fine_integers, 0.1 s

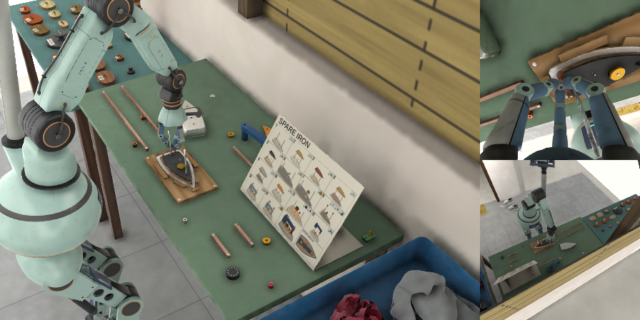R 371 57 60, -6 -5 -100, -78 -62 8, 8, tips 0 -10 146, 12 6 147, -10 6 146. Base. Camera -221 -1389 1246, 39 67 -63, 86 -51 0
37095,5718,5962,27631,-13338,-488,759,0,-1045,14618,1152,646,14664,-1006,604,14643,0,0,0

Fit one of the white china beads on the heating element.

37095,5718,5662,27633,-13334,-487,0,0,-524,14364,289,224,14261,-432,304,14299,3,-7,0
